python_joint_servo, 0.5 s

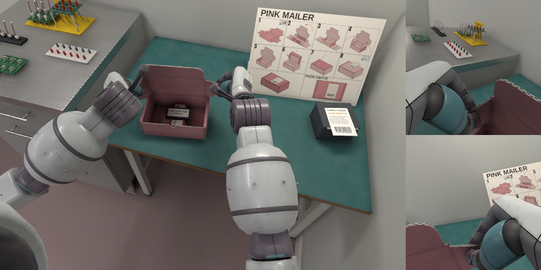R joints 15 37 -6 110 39 -41 51, 697 -291 161, 41 60 -69, 90 -37 21, 0, tips 21 48 153, 27 65 155, 9 54 92. L joints 29 3 -45 110 -37 -100 114, 637 -46 148, 61 -22 -77, -37 -93 -2, 0, tips 21 -50 152, 25 -68 155, 9 -54 89. Torso joints 549. Base. Camera 103 -372 740, 56 12 -82, 21 -98 0
right.servo_j([0.258, 0.654, -0.097, 1.918, 0.677, -0.709, 0.887])
right.gripper.move(0.000)
right.move_thumb(0.021, 0.048, 0.153)
right.move_index(0.027, 0.065, 0.155)
right.move_middle(0.009, 0.054, 0.092)
left.servo_j([0.504, 0.045, -0.785, 1.920, -0.650, -1.749, 1.984])
left.gripper.move(0.000)
left.move_thumb(0.021, -0.050, 0.152)
left.move_index(0.025, -0.068, 0.155)
left.move_middle(0.009, -0.054, 0.089)
torso.move(0.549)
base.move(0.000, 0.000, 0.000)

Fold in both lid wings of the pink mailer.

right.servo_j([0.227, 0.362, 0.003, 2.039, 0.192, -0.994, 1.176])
right.move_thumb(0.026, 0.076, 0.141)
right.move_index(0.030, 0.035, 0.141)
right.move_middle(0.009, 0.054, 0.084)
left.servo_j([0.512, 0.036, -0.784, 1.912, -0.651, -1.752, 1.980])
left.move_thumb(0.025, -0.077, 0.140)
left.move_index(0.031, -0.040, 0.141)
left.move_middle(0.009, -0.054, 0.083)
